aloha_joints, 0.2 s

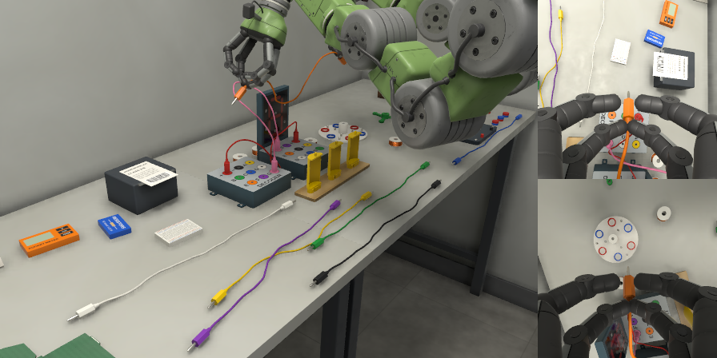R joints 3 37 69 13 101 150 -57, 635 -296 281, 6 -27 -96, -96 25 -13, 12, tips 18 -14 131, 18 14 130, -18 8 144, -18 -4 142. L joints -22 36 69 10 77 159 -56, 614 111 284, 11 48 -87, 98 8 16, 12, tips 18 14 131, 18 -14 130, -18 -6 144, -18 8 144. Torso joints 673. Base. Camera -105 866 560, 59 -68 -43, -76 -65 0
[-0.386, 0.636, 1.212, 0.176, 1.351, 2.777, -0.972, 0.09, 0.018, 0.014, 0.131, 0.018, -0.014, 0.130, -0.018, -0.006, 0.144, -0.018, 0.008, 0.144, 0.052, 0.641, 1.212, 0.232, 1.755, 2.626, -0.999, 0.09, 0.018, -0.014, 0.131, 0.018, 0.014, 0.130, -0.018, 0.008, 0.144, -0.018, -0.004, 0.142, 0.673, 0.000, 0.000, 0.000]

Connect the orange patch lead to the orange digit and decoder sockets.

[-0.387, 0.640, 1.206, 0.177, 1.352, 2.777, -0.970, 0.09, 0.018, 0.014, 0.130, 0.018, -0.014, 0.130, -0.018, 0.001, 0.140, -0.018, -0.001, 0.140, 0.053, 0.643, 1.208, 0.233, 1.758, 2.624, -0.999, 0.09, 0.018, -0.014, 0.130, 0.018, 0.014, 0.130, -0.018, -0.002, 0.139, -0.018, 0.002, 0.139, 0.673, 0.000, 0.000, 0.000]
